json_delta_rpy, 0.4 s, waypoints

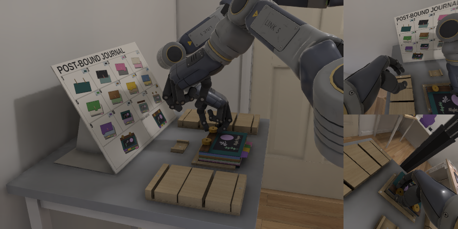R 446 -45 56, 0 -1 -100, -98 -18 0, 17, tips 16 30 124, 24 60 125, 6 64 125, -10 40 65, -21 39 58. L 462 158 192, 9 -33 -94, -96 -30 1, 26, tips 15 -26 124, 24 -67 125, 6 -68 125, -10 -40 66, -21 -39 59. Base. Camera 280 813 414, 30 -89 -34, -95 -31 -3

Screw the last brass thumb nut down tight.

{"right": {"position": {"x": -0.9, "y": 0.4, "z": 0.5}, "rotation": {"roll": 0.4, "pitch": -0.1, "yaw": -52.1}, "grip": 0.03, "thumb": {"thumb_x": -0.2, "thumb_y": 9.3, "thumb_z": -2.1}, "index": {"index_x": -0.9, "index_y": -3.7, "index_z": -0.4}, "middle": {"middle_x": 0.4, "middle_y": -4.7, "middle_z": -0.9}, "ring": {"ring_x": 0.0, "ring_y": -0.1, "ring_z": -4.0}, "little": {"little_x": 0.5, "little_y": 0.3, "little_z": -4.0}}, "left": {"position": {"x": 0.0, "y": -1.0, "z": 0.2}, "grip": 0.27, "thumb": {"thumb_x": 0.1, "thumb_y": -0.4, "thumb_z": 0.1}, "index": {"index_x": 0.0, "index_y": -0.4, "index_z": 0.0}, "ring": {"ring_x": 0.0, "ring_y": -0.1, "ring_z": -0.2}, "little": {"little_x": 0.5, "little_y": 0.1, "little_z": -0.7}}}
